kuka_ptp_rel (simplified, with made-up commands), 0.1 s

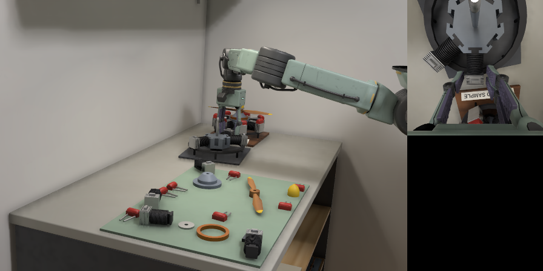R joints -13 104 97 75 75 87 -144, 784 -247 60, 0 1 -100, 99 -11 0, 47. Torso joints 618. Base. Camera 260 1296 442, 36 -90 -24, -92 -38 5

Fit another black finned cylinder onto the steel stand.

GRIP(49.4)
